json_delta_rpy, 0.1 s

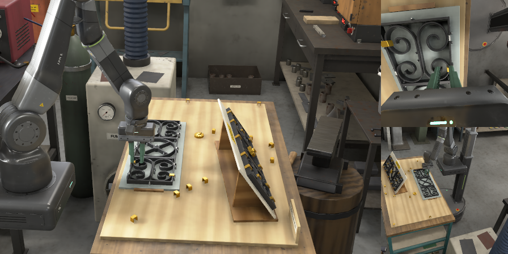R 366 146 48, -1 0 -100, -100 -1 1, 20. Base. Camera 577 -1251 858, -3 90 -44, 100 4 3

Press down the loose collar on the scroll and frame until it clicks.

{"arm": {"position": {"x": 0.5, "y": 0.3, "z": 7.3}}}
